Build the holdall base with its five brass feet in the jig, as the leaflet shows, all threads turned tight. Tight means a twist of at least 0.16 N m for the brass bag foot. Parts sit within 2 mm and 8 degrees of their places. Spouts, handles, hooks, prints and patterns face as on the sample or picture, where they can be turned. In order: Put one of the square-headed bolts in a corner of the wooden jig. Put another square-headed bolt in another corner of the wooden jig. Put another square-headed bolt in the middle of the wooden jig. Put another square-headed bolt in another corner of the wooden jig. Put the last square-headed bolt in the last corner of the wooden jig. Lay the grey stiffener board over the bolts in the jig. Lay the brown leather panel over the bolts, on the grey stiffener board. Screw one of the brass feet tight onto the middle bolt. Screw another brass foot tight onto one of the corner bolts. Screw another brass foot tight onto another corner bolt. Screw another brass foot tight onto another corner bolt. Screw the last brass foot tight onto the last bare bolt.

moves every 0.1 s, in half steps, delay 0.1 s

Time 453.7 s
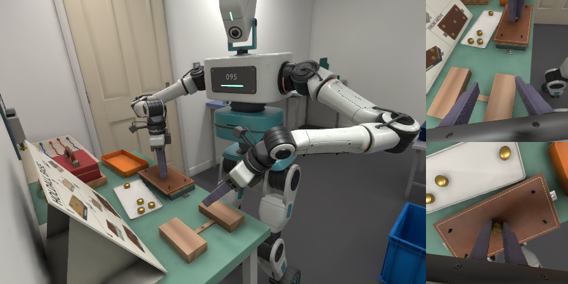C520 R444606454499600500488500599022e413549521 L493596398438571535550500587076e608551388

hold
hold
hold
hold
R500500497499500499512
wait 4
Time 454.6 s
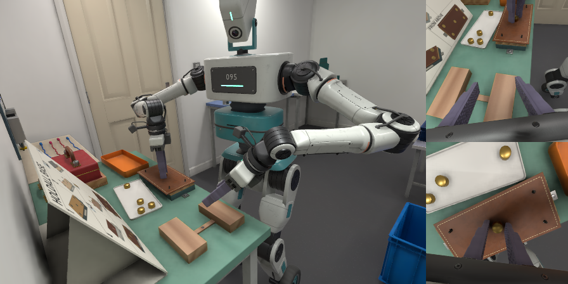C520 R444606454500600500488500599034e413549522 L493596398438571535550500587076e608551388

hold
R500500500
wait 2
R500488500500474500500
R496476499500446500500
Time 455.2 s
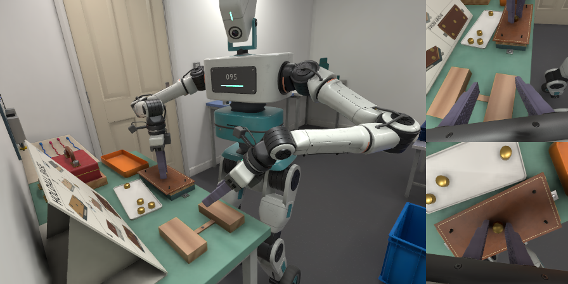C520 R444606454500600500486500599034e413549522 L493596398438571535550500587076e608551388

R476472497500424500500
R452478493500408500500
R430488490500400500500
R416496487499400501500
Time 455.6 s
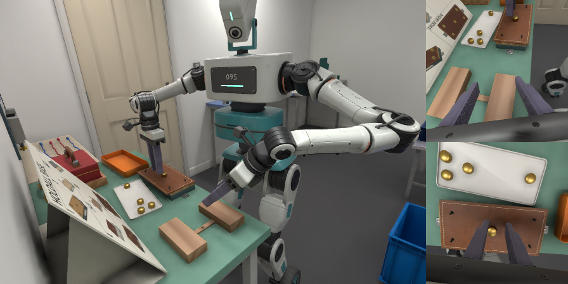C520 R437600453500600500432500573034e411545522 L493596398438571535550500587076e608551388

R412500486499398501500
R412500486501398501500
R419500487501398501500
R429502488499400501500
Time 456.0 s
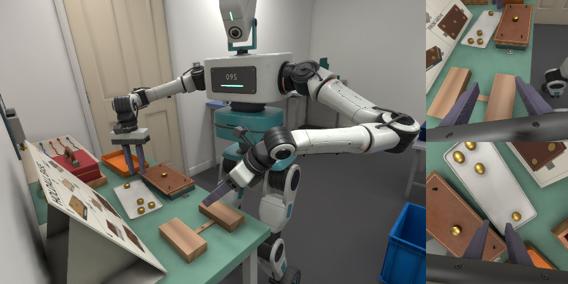C520 R418600450500600500400500507034e410540525 L493596398438571535550500587076e608551388

R447502492499414501500
R466500495499434501500
R483500498499464501500
R493500499499488501500
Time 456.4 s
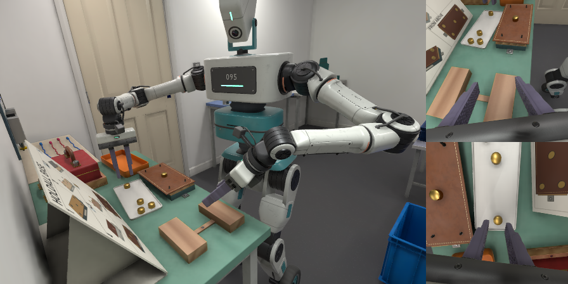C520 R408601449500600500412500452034e410538524 L493596398438571535550500587076e608551388

hold
hold
R503512500
R503524500503500500500
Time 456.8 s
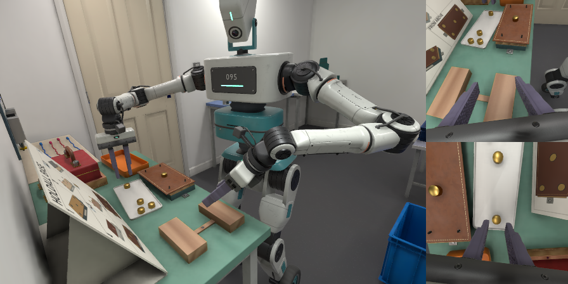C520 R407601449500600499413499450034e409538524 L493596398438571535550500587076e608551388

R503538500
R503546500
R501542501
R500530500
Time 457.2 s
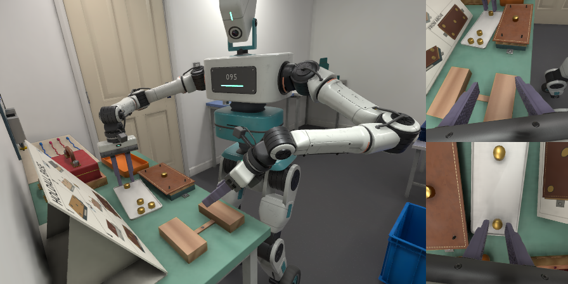C520 R408609449500600501413500450034e410541523 L493596398438571535550500587076e608551388

hold
R500504500
hold
hold
R500500500500500500481
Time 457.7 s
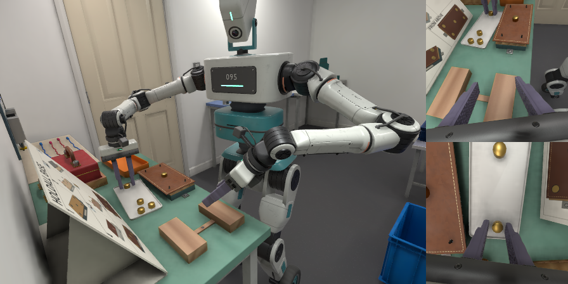C520 R408612449500600500413500450034e411542524 L493596398438571535550500587076e608551388

hold
hold
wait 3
R500496500
R500492500500500500490
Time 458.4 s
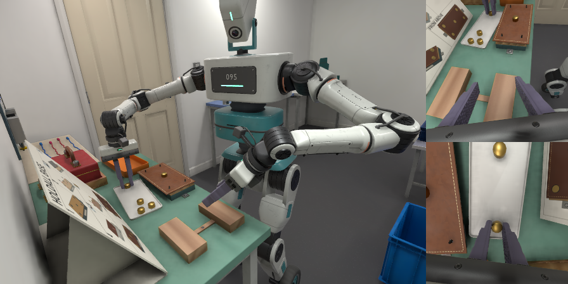C520 R408612449500600500413500450023e411542524 L493596398438571535550500587076e608551388

R499484499500488500500
R499476499500464500500
R500468500500438500500
R501462501500418500500
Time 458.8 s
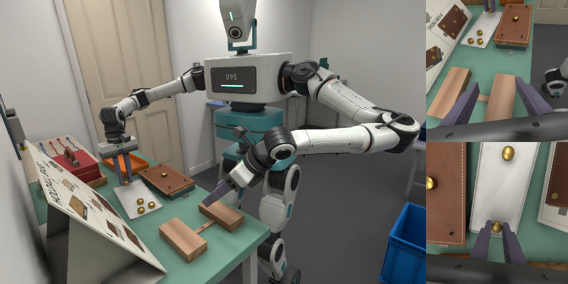C520 R408608448500600500424500435023e410541523 L493596398438571535550500587076e608551388

R503456506500406500500
R509452511500402500500
R516454518500402500500
R524462528503402500500e495476523
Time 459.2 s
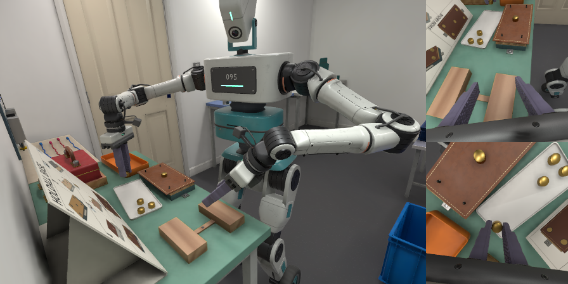C520 R409598450499600499484499401023e409536525 L493596398438571535550500587076e608551388

R528474534503402500500e495476528
R531486540501404499500e497484535
R532494539501404499500
R531496537501402499500
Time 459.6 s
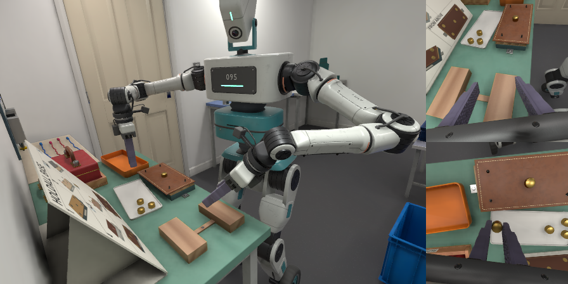C520 R416594458499600500554500416023e408532532 L493596398438571535550500587076e608551388

R528498532501402499500
R522498526500402500500
R515498519500412500500
R512498514501428501500
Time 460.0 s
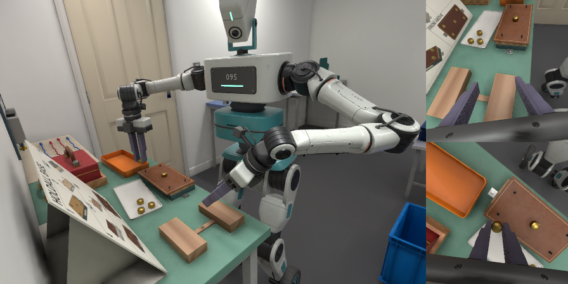C520 R421593464500600499596500474023e409531538 L493596398438571535550500587076e608551388

R507500507503450500500
R503500503
R500500500500496500500
hold
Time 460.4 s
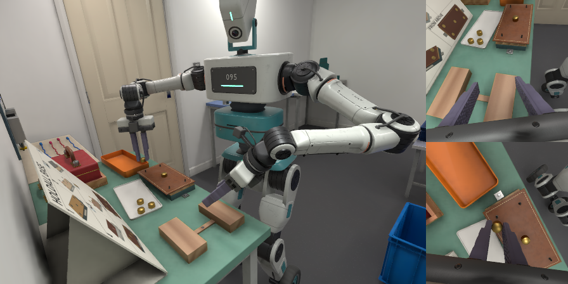C520 R423593466500600501600500503023e409531539 L493596398438571535550500587076e608551388

hold
R500512503500498500500
R499524504499496499500
R499538504499494499500
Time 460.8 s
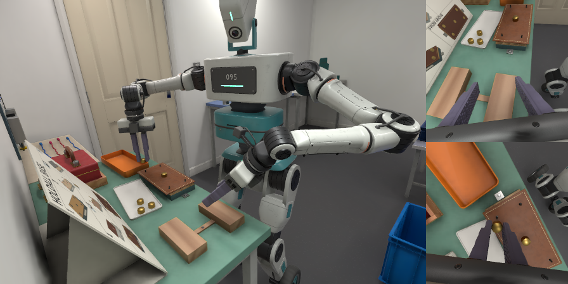C520 R423595466500600500600500504023e409531539 L493596398438571535550500587076e608551388

R497544506500494500500
R499538504500494500500
R499528501
R500520500
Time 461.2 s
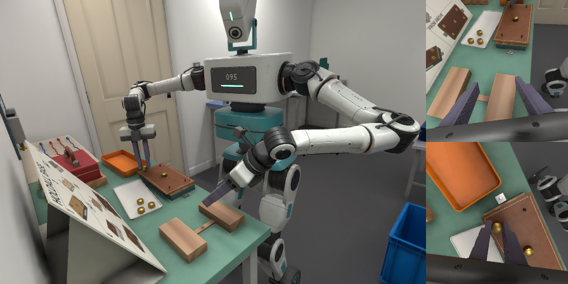C520 R422603467500600500600500508023e409534541 L493596398438571535550500587076e608551388

R501516499
hold
R500502500
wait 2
R500502500500548500500
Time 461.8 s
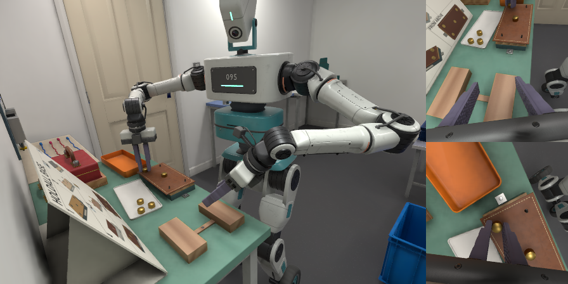C520 R422605467500600500600500508023e409535541 L493596398438571535550500587076e608551388

R500502500500596500500
R500502500500614500500e500500500
R500502500499614499500
R500502500499616499500
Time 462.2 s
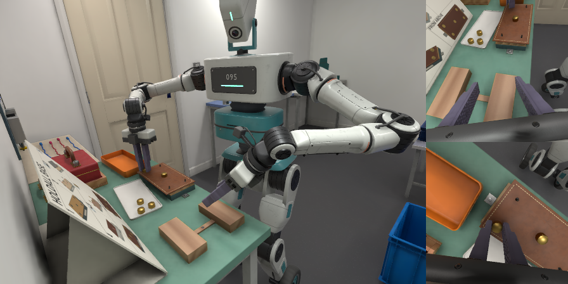C520 R422605467500600500589500454023e410535541 L493596398438571535550500587076e608551388

R500502500501616499500
R500502500501614499500
R500502500500614500500
R500502500499616499500
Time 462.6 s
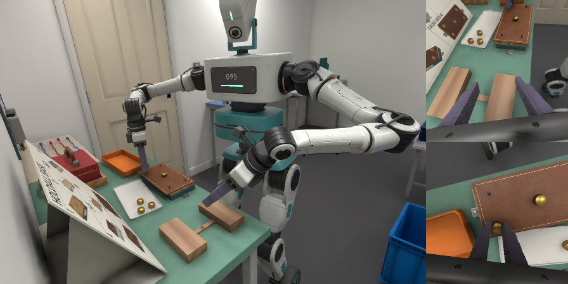C520 R422605467500600500523500403023e410537541 L493596398438571535550500587076e608551388

R500502500499616499500
R500502500500614500500
R500502500500614500500e500500500
R500502500499616499500
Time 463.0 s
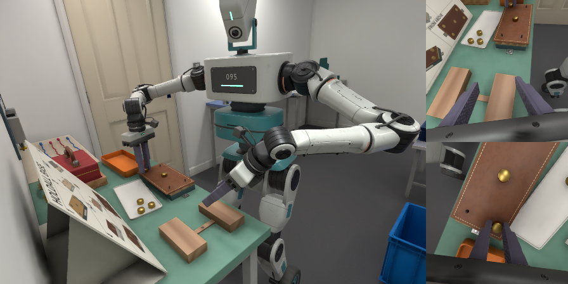C520 R422605467500600500441500419023e410538541 L493596398438571535550500587076e608551388

R500502500499616499500
R500502500500614500500
R500502500501614499500
R500502500500614500500
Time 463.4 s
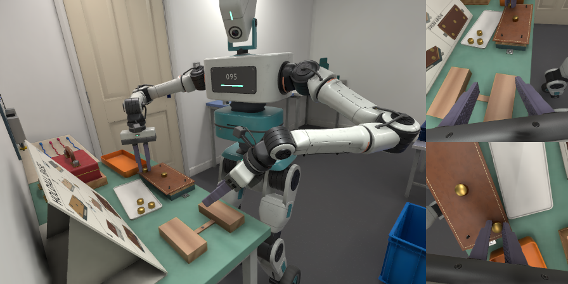C520 R422605467500600499400500492023e410539541 L493596398438571535550500587076e608551388

R500502500500616500500
R500502500500616500500
R500502500499614499500e501502501
R500502500500614500500
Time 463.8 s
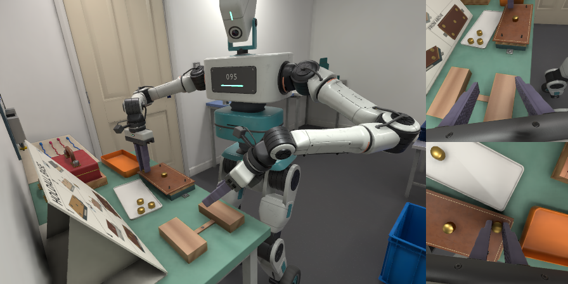C520 R422605467500600500429500571023e411541541 L493596398438571535550500587076e608551388

R500502500500614500500
R500502500500614500500
R500502500500614500500
R500502500501616499500
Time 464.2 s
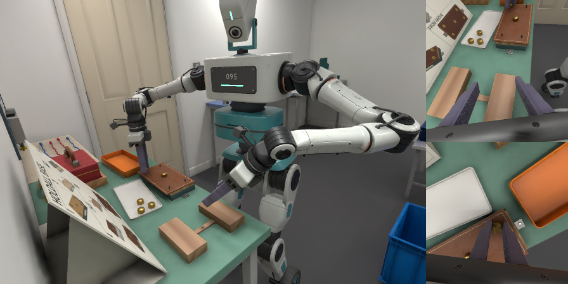C520 R422606467500600499507501600023e411542541 L493596398438571535550500587076e608551388

R500502500500616497500
R500502500499614499500e501502501
R500502500500606500500
R500502500500568500500
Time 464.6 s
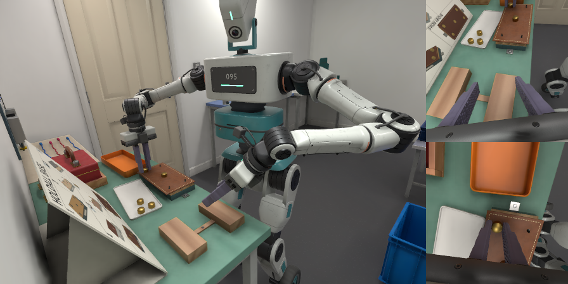C520 R422606467500600499580500560023e412544541 L493596398438571535550500587076e608551388

hold
hold
hold
R500502500500492500510
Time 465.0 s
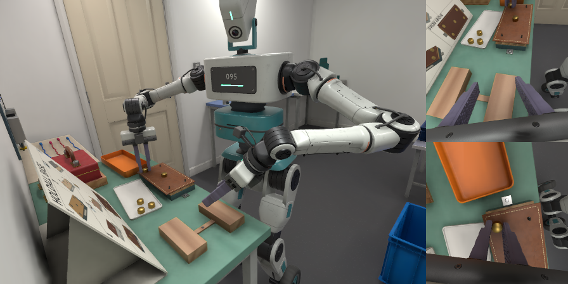C520 R422606467500600499594500533023e412544541 L493596398438571535550500587076e608551388

R500502500500478500508
R500502500500438500500
R500502500500400500500
R500500500500382500500
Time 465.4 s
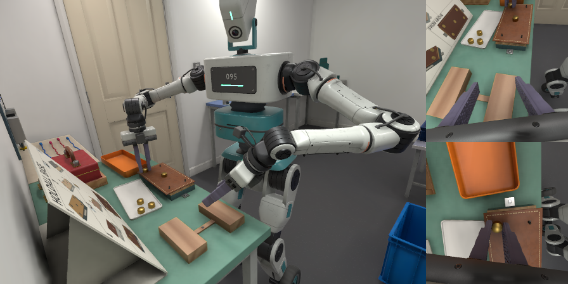C520 R422606467500600499585500553029e412544541 L493596398438571535550500587076e608551388

R499498501500380500500
R499500501500380503500
R500500500499380501500
R501500499500380500500
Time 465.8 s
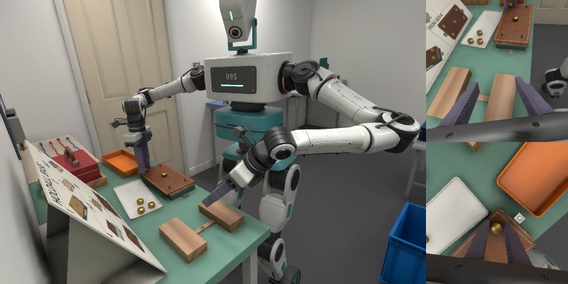C520 R422606467500600500513500599031e411543541 L493596398438571535550500587076e608551388

R500500500500380500500e496484499
R500500500500380500500
R500498500500380500500
R499500499499380501500
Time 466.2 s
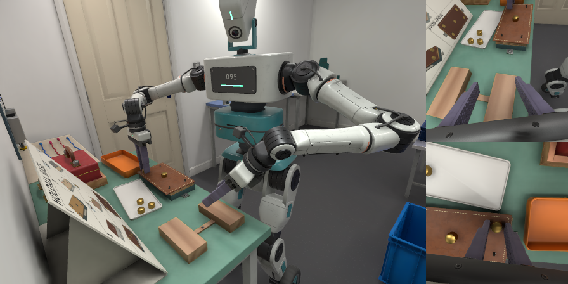C520 R422606467500600500430500571031e411540541 L493596398438571535550500587076e608551388

R499500499499380501500
R500500500500380500500
R501500501500380500500
R500500500500380500500
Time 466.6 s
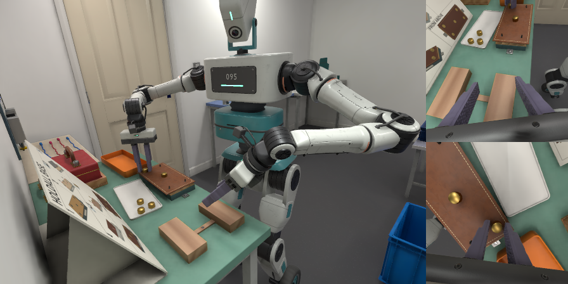C520 R422606467500600500401500490031e410539541 L493596398438571535550500587076e608551388

R500500500500380500500
R500500500500380500500
R500500500500380500500
R500500500500380500500e497486497
